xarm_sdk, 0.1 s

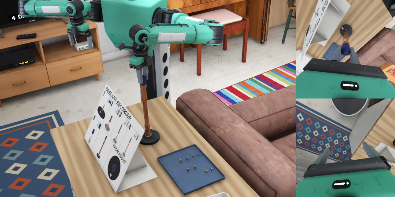R 404 -128 324, 0 0 -100, 0 100 0, 110. L 606 370 334, 0 1 -100, -99 12 0, 28. Base. Camera 1870 1170 1180, -72 -44 -54, -49 87 -6
right.set_servo_cartesian([403.7, -128.3, 324.4, -179.9, -0.1, -180.0])
right.set_gripper_position(850)
left.set_servo_cartesian([605.7, 370.4, 334.3, -180.0, 0.4, -96.7])
left.set_gripper_position(218)
base.move(0.0, 0.0, 0.0)

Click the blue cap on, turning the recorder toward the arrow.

right.set_servo_cartesian([403.8, -128.4, 324.3, -180.0, 0.0, -180.0])
left.set_servo_cartesian([605.8, 370.5, 334.1, -179.7, -0.1, -78.6])
left.set_gripper_position(142)
